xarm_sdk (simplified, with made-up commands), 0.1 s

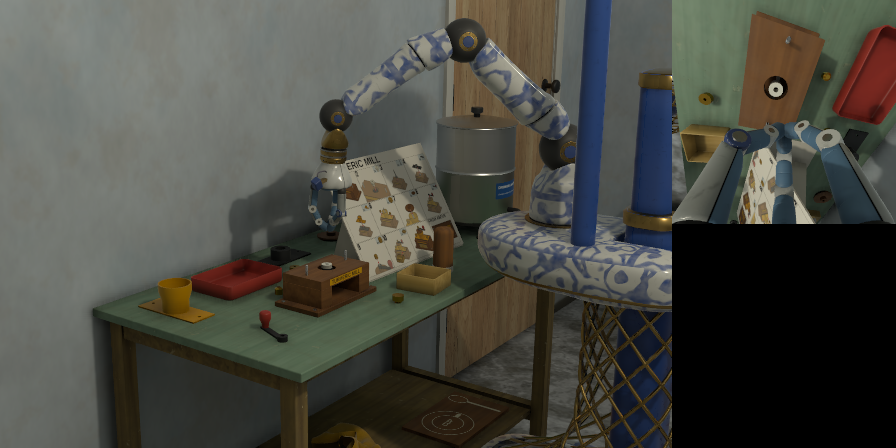R 467 349 166, 6 3 -100, 96 -26 5, 0, tips 0 -6 145, 5 4 145, -6 3 145. Base. Camera -837 2074 750, 58 -77 -26, -80 -60 0
arm.set_servo_cartesian([466.9, 349.0, 165.6, 177.0, -2.5, 75.0])
arm.set_gripper_position(0)
arm.move_thumb(0.0, -5.8, 145.2)
arm.move_index(5.3, 3.8, 145.1)
arm.move_middle(-5.6, 3.5, 145.1)
base.move(0.0, 0.0, 0.0)

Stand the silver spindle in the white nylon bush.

arm.set_servo_cartesian([485.7, 315.5, 203.5, 173.8, -5.7, 75.3])
arm.set_gripper_position(174)
arm.move_thumb(0.0, -23.8, 146.2)
arm.move_index(20.3, 11.8, 146.1)
arm.move_middle(-20.6, 11.5, 146.1)
base.move(0.1, 0.1, 0.0)
